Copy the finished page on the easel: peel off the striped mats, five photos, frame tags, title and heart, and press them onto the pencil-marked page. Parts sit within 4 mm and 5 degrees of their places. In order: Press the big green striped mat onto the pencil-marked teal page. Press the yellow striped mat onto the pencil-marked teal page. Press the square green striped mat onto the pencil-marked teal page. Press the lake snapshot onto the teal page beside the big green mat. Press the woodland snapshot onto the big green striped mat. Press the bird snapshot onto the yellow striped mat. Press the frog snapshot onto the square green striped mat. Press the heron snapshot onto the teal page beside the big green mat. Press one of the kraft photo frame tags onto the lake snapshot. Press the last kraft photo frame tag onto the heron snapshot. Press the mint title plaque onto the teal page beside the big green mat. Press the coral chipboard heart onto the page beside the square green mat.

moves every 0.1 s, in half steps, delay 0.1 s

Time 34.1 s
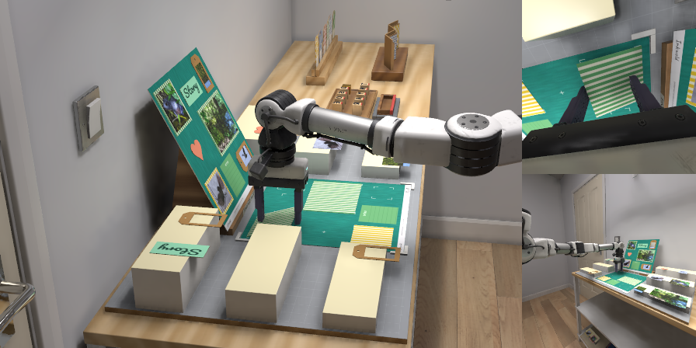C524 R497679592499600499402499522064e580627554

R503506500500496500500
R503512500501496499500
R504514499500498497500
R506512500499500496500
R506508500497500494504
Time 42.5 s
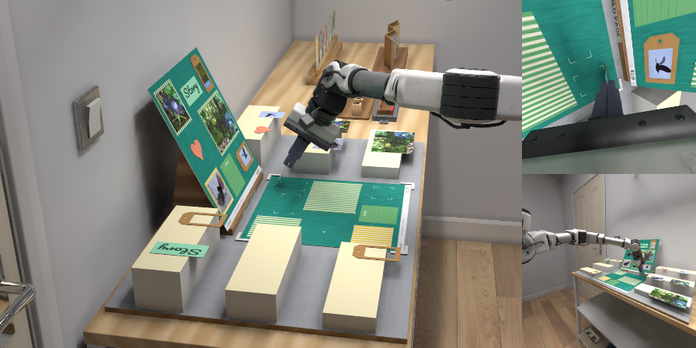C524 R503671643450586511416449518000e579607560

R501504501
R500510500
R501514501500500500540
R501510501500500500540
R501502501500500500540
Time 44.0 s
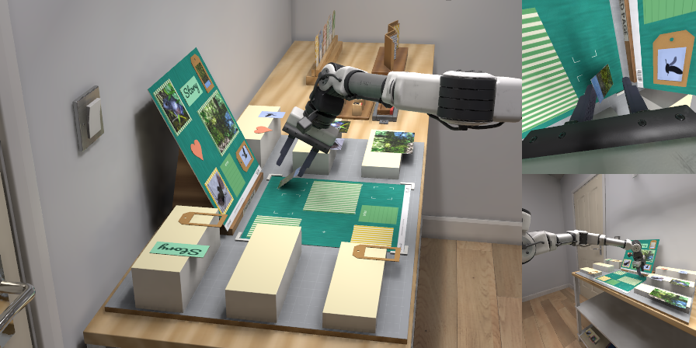C524 R504674643460591508411459519042e578610564

R506518497493500466500
R506516497493500466500
R506514497491500464500
R504512499493500469500
R504510499494500476500
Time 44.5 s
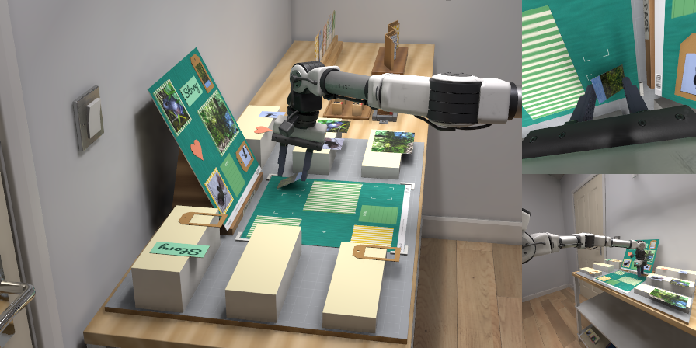C524 R506678642489599502403489521042e576615579

R501506499496500484500
hold
hold
R500500500
hold
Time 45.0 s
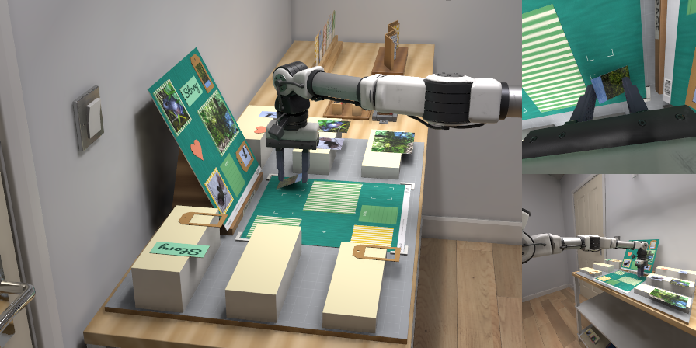C524 R506679642499600500402499521042e576617584

hold
R506504500499496499500
R510508502499494496500
R510514502500496494500
R506514500499498493500
R504510499499500493500
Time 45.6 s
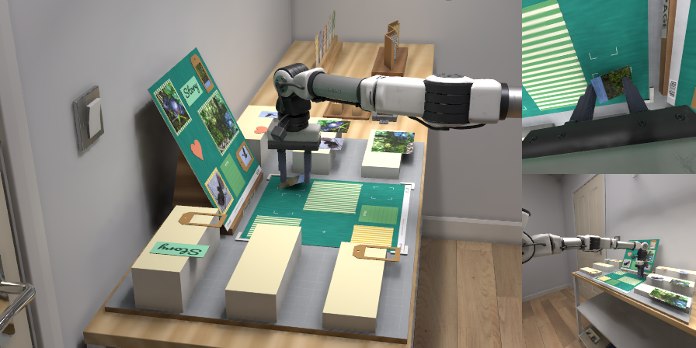C524 R508681643501600500402501519042e576618585

R506506500497500491504
R506506500
R504504499499500496500
R503506497
R501510499
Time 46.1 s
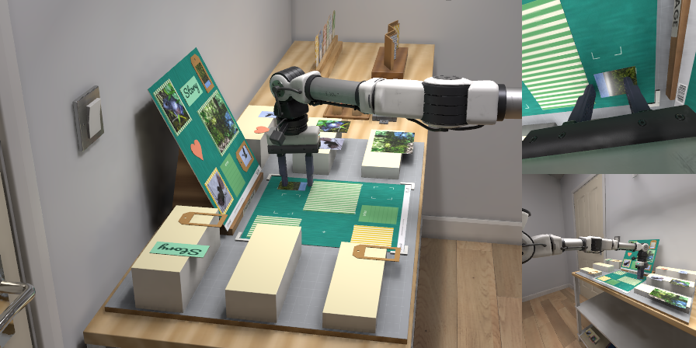C524 R509683642506600498402507518046e576619587

R500512500
hold
hold
R500496500
R503482500
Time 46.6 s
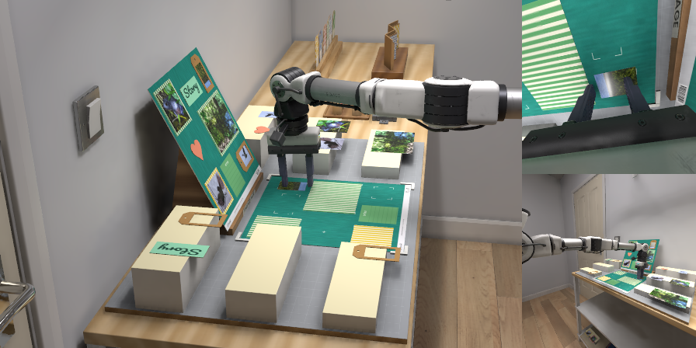C524 R509683642506600498402506518046e576619587

R518460511501500504500
R536444521504500513477
R557436535503500521500
R572440542505500526500
R585454550506502530500
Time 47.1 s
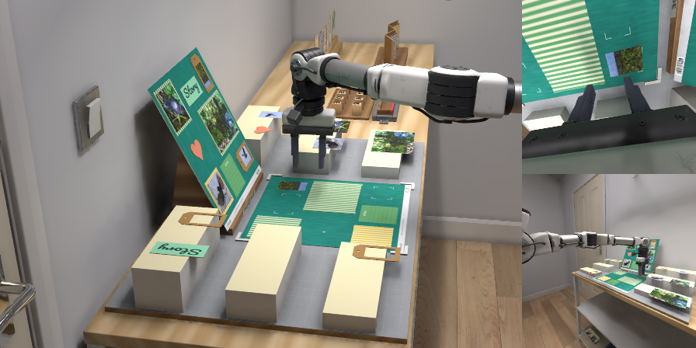C524 R519670648493600500402493519038e577609575

R592470551507502531500
R594486554507502531500
R596492556507502531500
R597496554507502531500
R598496556507502534500
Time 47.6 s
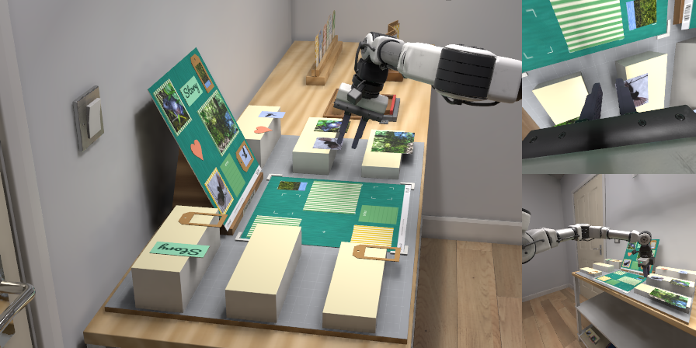C524 R543666661466594506408465519023e579598569

R597496554507500534500
R597494554507500534500
R594494554507500531500
R594496554507502531500e501498578
R590500550507500531500e496528581
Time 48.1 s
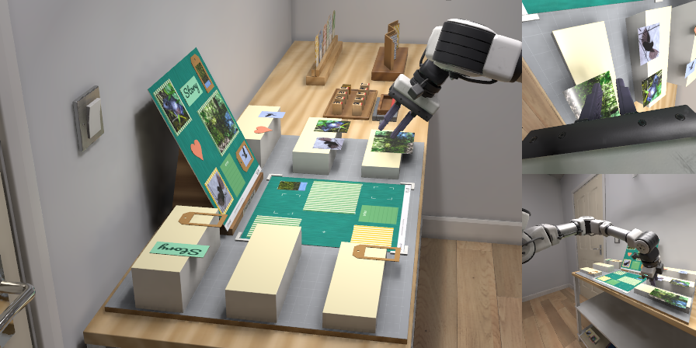C524 R567665675440579512423439517023e580592584

R587502547506500530500e500536591
R574506541505500526500
R558508533502500520500
R532508517502500511500
hold
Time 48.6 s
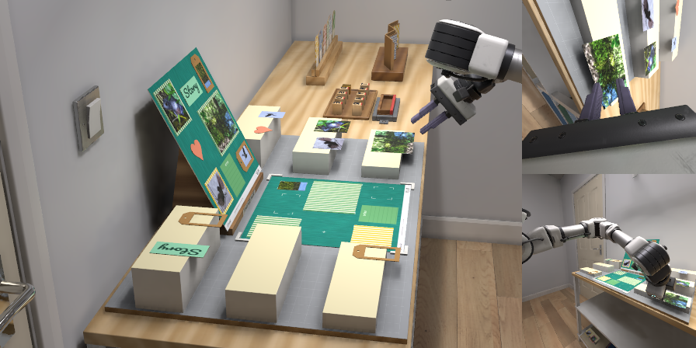C524 R583667684426565516437424514023e582597603

hold
R500500500
hold
R499510501501500504500
R494528500502500514500
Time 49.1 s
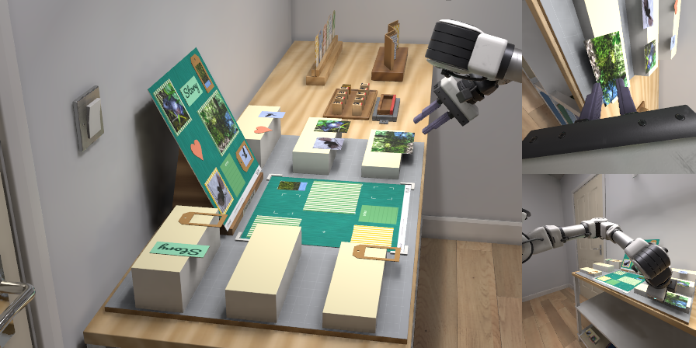C524 R583667684425564516437423513023e582598603

R490542501504500519500
R484546504504500519500
R477538505504500513500
R474528505501500507500
R476510503
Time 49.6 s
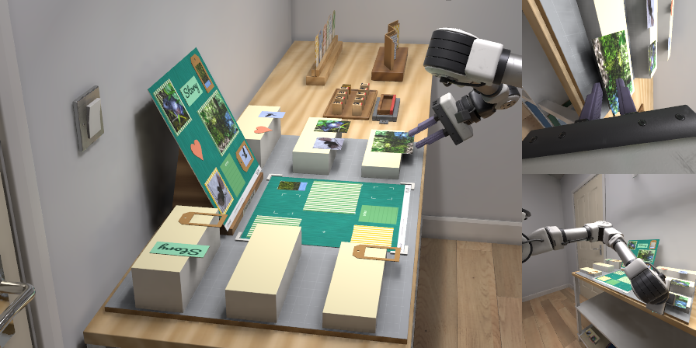C524 R579677685417554517448416511023e582603608

R484490504
R491470503
R493458501
R491446503
R489454502
